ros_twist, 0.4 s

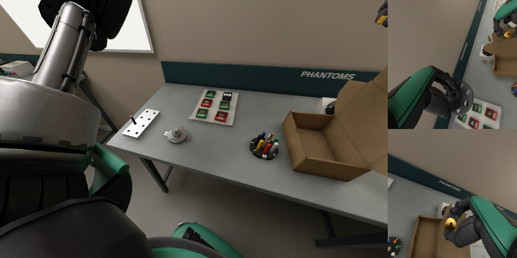R 583 -85 1242, 0 1 -100, 100 -10 0, 22, tips 16 28 124, 24 65 125, 7 65 125, -10 43 55, -22 42 50. L 595 196 1341, 1 0 -100, -86 52 -1, 17, tips 15 -30 124, 24 -63 125, 6 -62 125, -10 -43 56, -22 -42 51. Base. Head 33 40. Camera 127 47 1293, 55 42 -72, 54 -84 -7

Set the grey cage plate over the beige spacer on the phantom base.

right_twist: {linear: {x: 0.000, y: 0.000, z: 0.000}, angular: {x: 0.00, y: 0.00, z: 0.00}}
right_gripper: {position: 0.007}
right_thumb: {thumb_x: 0.000, thumb_y: 0.000, thumb_z: 0.000}
right_index: {index_x: 0.000, index_y: 0.000, index_z: 0.000}
right_middle: {middle_x: 0.000, middle_y: 0.000, middle_z: 0.000}
right_ring: {ring_x: 0.000, ring_y: 0.000, ring_z: 0.000}
right_little: {little_x: 0.000, little_y: 0.000, little_z: 0.000}
left_twist: {linear: {x: -0.006, y: -0.012, z: -0.024}, angular: {x: 0.00, y: 0.00, z: -0.04}}
left_gripper: {position: 0.002}
left_thumb: {thumb_x: 0.003, thumb_y: -0.001, thumb_z: -0.002}
left_index: {index_x: -0.002, index_y: 0.004, index_z: 0.000}
left_middle: {middle_x: 0.000, middle_y: 0.000, middle_z: 0.000}
left_ring: {ring_x: 0.000, ring_y: 0.000, ring_z: 0.000}
left_little: {little_x: 0.000, little_y: 0.000, little_z: 0.000}
cmd_vel: {linear: {x: 0.000, y: 0.001}, angular: {z: 0.001}}
head: {pan: 0.00, tilt: 0.00}
